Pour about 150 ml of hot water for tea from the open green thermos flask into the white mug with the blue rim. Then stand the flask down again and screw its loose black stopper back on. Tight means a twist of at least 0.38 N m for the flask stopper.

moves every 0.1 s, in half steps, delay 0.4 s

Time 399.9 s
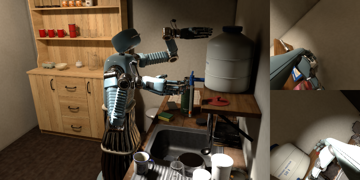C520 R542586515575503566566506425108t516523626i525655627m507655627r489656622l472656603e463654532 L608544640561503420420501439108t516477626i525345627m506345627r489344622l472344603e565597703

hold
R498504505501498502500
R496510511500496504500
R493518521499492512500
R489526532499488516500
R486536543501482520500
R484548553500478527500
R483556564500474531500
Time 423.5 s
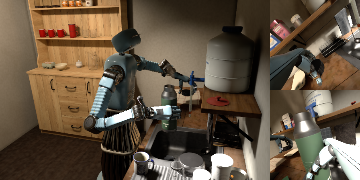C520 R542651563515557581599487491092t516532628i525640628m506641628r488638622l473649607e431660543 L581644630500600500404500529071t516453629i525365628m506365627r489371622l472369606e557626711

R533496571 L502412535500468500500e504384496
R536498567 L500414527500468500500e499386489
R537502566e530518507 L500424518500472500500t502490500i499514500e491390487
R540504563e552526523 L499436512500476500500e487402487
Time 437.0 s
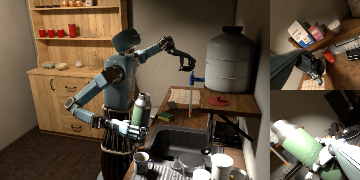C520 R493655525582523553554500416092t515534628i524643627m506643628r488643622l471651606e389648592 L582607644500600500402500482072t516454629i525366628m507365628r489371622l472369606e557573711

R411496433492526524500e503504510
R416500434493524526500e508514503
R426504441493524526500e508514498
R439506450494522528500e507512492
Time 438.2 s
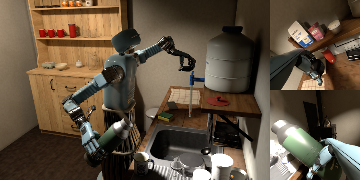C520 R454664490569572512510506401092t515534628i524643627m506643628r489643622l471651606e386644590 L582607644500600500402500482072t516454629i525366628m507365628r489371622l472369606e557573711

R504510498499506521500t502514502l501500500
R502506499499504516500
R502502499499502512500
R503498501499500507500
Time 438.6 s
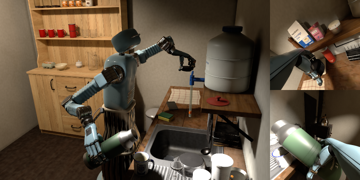C520 R454670489555583508503508400092t515534628i524643627m506643628r489643622l471651606e387645587 L582607644500600500402500482072t516454629i525366628m507365628r489371622l472369606e557573711

R501494502r500495501l500498501
hold
hold
R498490501499500503500
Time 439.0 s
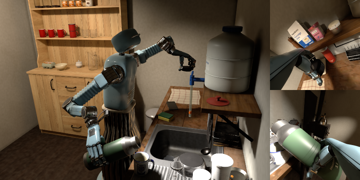C520 R455673488545589507499508400090t516536629i524643627m506643628r489643622l472651606e389647583 L582607644500600500402500482072t516454629i525366628m507365628r489371622l472369606e557573711

R497490504498500505500
R497488504499500507500
R497488504500500509500
R496486502499500512500
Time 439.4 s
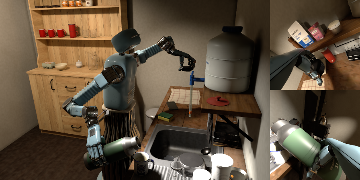C520 R455673488544590507499508400090t516536629i524643627m506642628r489643622l472649607e389647582 L582607644500600500402500482072t516454629i525366628m507365628r489371622l472369606e557573711

R497486504500498513500
R497484504500498513500
R496484502500500513500
R498486501501500511500t499513501
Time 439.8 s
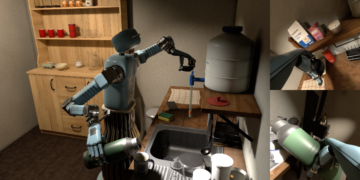C520 R454673488539592507499508400090t516536629i524643627m506642628r489643622l472649607e389646581 L582607644500600500402500482072t516454629i525366628m507365628r489371622l472369606e557573711

R499488503500500509500
R499486503499500507500
R498486501499500507500
R498486501
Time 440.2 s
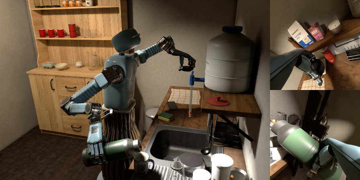C520 R453671489529595508498508400090t517535629i524643627m506642628r489643622l472649607e388644577 L582607644500600500402500482072t516454629i525366628m507365628r489371622l472369606e557573711

R499488503501500502500
R499488503
R498488501498500501500
hold
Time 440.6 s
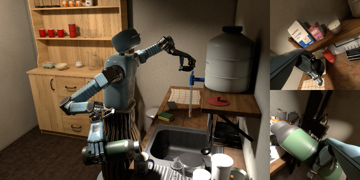C520 R453671489524597508498509400091t515534629i524642627m506642628r489643622l472649607e388642574 L582607644500600500402500482072t516454629i525366628m507365628r489371622l472369606e557573711

hold
Ri501484502r500496500l499500500
hold
hold
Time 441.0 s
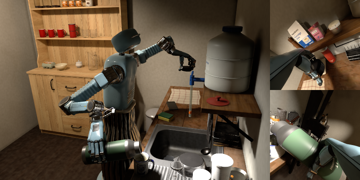C520 R453670489523597508498509400091t515534629i524642627m506642628r489643622l473649606e388641573 L582607644500600500402500482072t516454629i525366628m507365628r489371622l472369606e557573711

hold
hold
hold
hold
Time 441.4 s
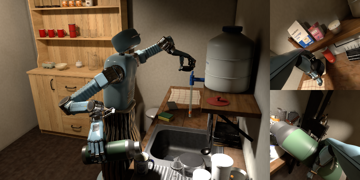C520 R453670489522597508498509400091t515534629i525642628m506642628r489643622l472650606e388641573 L582607644500600500402500482072t516454629i525366628m507365628r489371622l472369606e557573711

hold
hold
hold
hold
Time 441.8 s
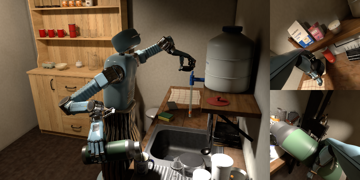C520 R453670489522597508498509400091t515534629i525642628m506642628r489643622l472650606e388641573 L582607644500600500402500482072t516454629i525366628m507365628r489371622l472369606e557573711

hold
hold
hold
hold
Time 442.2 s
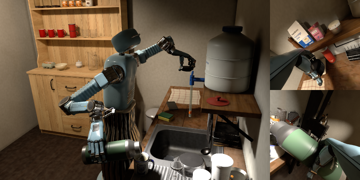C520 R453670489522597508498509400091t515534629i525642628m506642628r489643622l472650606e388641573 L582607644500600500402500482072t516454629i525366628m507365628r489371622l472369606e557573711

hold
hold
hold
hold
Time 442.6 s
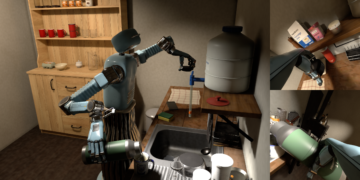C520 R453670489522597508498509400091t515534629i525642628m506642628r489643622l472650606e388641573 L582607644500600500402500482072t516454629i525366628m507365628r489371622l472369606e557573711

hold
hold
hold
hold
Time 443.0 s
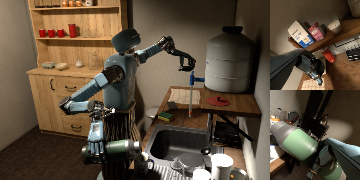C520 R453670489522597508498509400091t515534629i525642628m506642628r489643622l472650606e388641573 L582607644500600500402500482072t516454629i525366628m507365628r489371622l472369606e557573711

hold
hold
hold
hold
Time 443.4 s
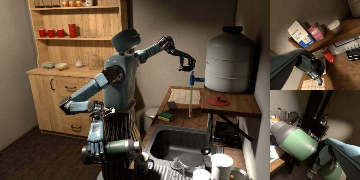C520 R453670489522597508498509400091t515534629i525642628m506642628r489643622l472650606e388641573 L582607644500600500402500482072t516454629i525366628m507365628r489371622l472369606e557573711

hold
hold
hold
Rt501514502i499484502r500495501l501500500
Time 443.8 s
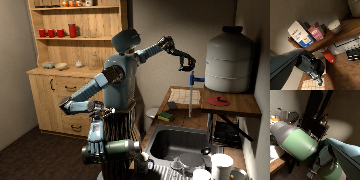C520 R453670489522597508498509400091t515534629i525642628m506642628r489643622l472650606e388641573 L582607644500600500402500482072t516454629i525366628m507365628r489371622l472369606e557573711

hold
hold
Lt501490500i499514501
hold
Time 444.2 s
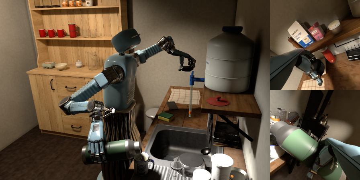C520 R453670489522597508498509400091t515535629i525642628m506642628r489643622l472650606e388641573 L582607644500600500402500482072t516454629i525366628m507365628r489371622l472369606e557573711

hold
hold
hold
Ri500485501m501492500l499499501
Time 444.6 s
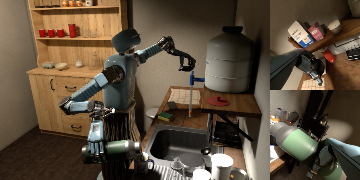C520 R453670489522597508498509400089t516536629i524642628m506642628r489643622l473650606e388641573 L582607644500600500402500482072t516455629i525366628m507365628r489371622l472369606e557573711

hold
hold
hold
hold
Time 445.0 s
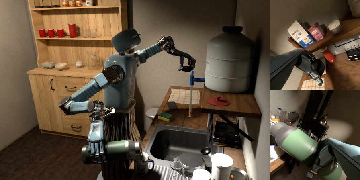C520 R453670489522597508498509400089t516536629i524642628m506642628r489643622l473650606e388641573 L582607644500600500402500482072t516455629i525366628m507365628r489371622l472369606e557573711

R501488502500500500500
R501486502501500502500
R501484502499502503500
R499486503499502503500
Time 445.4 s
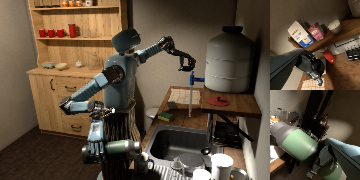C520 R453670489522597508498509400089t516536629i524642628m507642628r489642622l472650606e388641573 L582607644500600500402500482072t516455629i525366628m507365628r489371622l472369606e557573711

R499486503
R498486501500500500500
hold
hold
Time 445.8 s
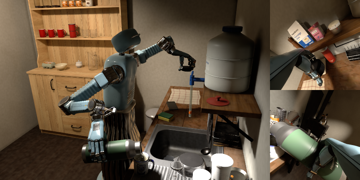C520 R453669489520598508496509400089t516536629i524642628m507642628r489642622l472650606e388640571 L582607644500600500402500482072t516455629i525366628m507365628r489371622l472369606e557573711

hold
hold
hold
hold
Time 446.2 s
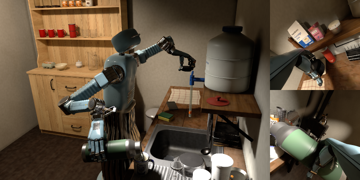C520 R453668489520598509496510401089t516536629i524642628m507642628r489642622l472650606e388640570 L582607644500600500402500482072t516455629i525366628m507365628r489371622l472369606e557573711

R501490502498500501500
hold
hold
hold
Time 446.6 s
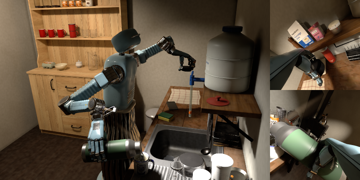C520 R453668489520598509496510401089t516536629i524642628m507642628r489642622l472650606e388640570 L582607644500600500402500482072t516455629i525366628m507365628r489371622l472369606e557573711

hold
hold
hold
hold
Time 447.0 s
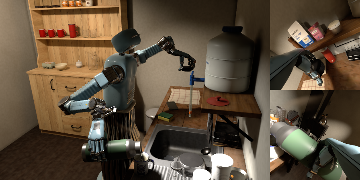C520 R453668489519598508496509400089t516536629i524642628m507642628r489642622l472650606e388639570 L582607644500600500402500482072t516455629i525366628m507365628r489371622l472369606e557573711

hold
hold
hold
R498492501500500500500
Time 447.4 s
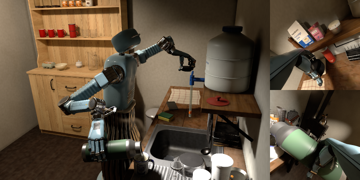C520 R453668489519598508496509400089t516536629i524642628m507642628r489642622l472650606e388639570 L582607644500600500402500482072t516455629i525366628m507365628r489371622l472369606e557573711

hold
hold
Rt500512501r499495501l501499501
hold
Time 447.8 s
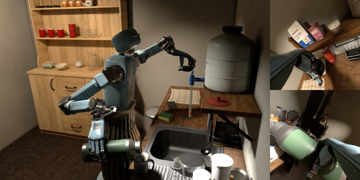C520 R453668489519598509496509401089t516536629i524642628m507642628r489642622l472650606e388639569 L582607644500600500402500482072t516455629i525366628m507365628r489371622l472369606e557573711

hold
hold
hold
hold
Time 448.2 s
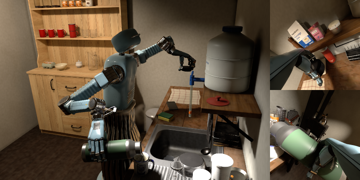C520 R453668489518598509496510401090t516535629i524642628m507642628r489642622l472650606e388639569 L582607644500600500402500482072t516455629i525366628m507365628r489371622l472369606e557573711

hold
hold
hold
hold
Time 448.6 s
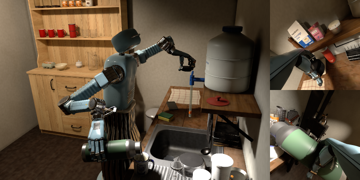C520 R453668489518598509496510401090t516535629i524641628m507642628r488642622l473650606e388639569 L582607644500600500402500482072t516455629i525366628m507365628r489371622l472369606e557573711

hold
hold
hold
hold
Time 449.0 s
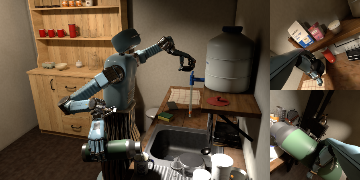C520 R453668489518598509496510401090t516535629i524641628m507642628r488642622l473650606e388639569 L582607644500600500402500482072t516455629i525366628m507365628r489371622l472369606e557573711

hold
hold
hold
hold
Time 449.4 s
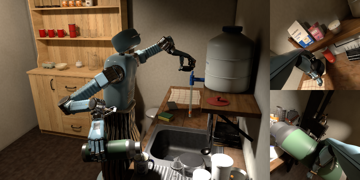C520 R453668489518598509496510401090t516535629i524641628m507642628r488642622l473650606e388639569 L582607644500600500402500482072t516455629i525366628m507365628r489371622l472369606e557573711

R499492503498500496500
R499494503499502494500i500486501m500493500r501496501l499499501
R498496501
R498498501500500496500
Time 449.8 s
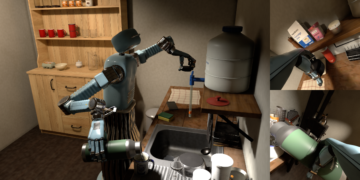C520 R453668489518598509496510401090t516535629i524641628m507642628r488642622l473650606e388639569 L582607644500600500402500482072t516455629i525366628m507365628r489371622l472369606e557573711

R498496501498500496500
hold
hold
hold
